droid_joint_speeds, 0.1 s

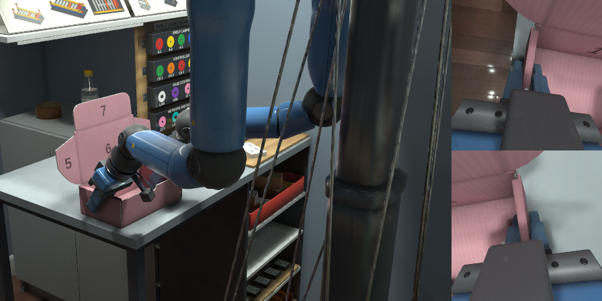R joints -21 -7 91 -18 -55 29, 483 -118 23, 55 -6 -83, -4 -100 4, 14. L joints -24 -7 93 -17 -54 27, 488 92 40, 59 -1 -81, -4 -100 -2, 17. Torso joints 838. Base. Camera -445 995 627, 51 -79 -33, -84 -54 2

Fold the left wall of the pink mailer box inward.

[0.00, -0.01, 0.01, 0.00, 0.00, 0.00, 0.90, -0.02, 0.01, -0.02, -0.04, -0.02, 0.05, 0.90, 0.000, 0.000, 0.000, 0.00]
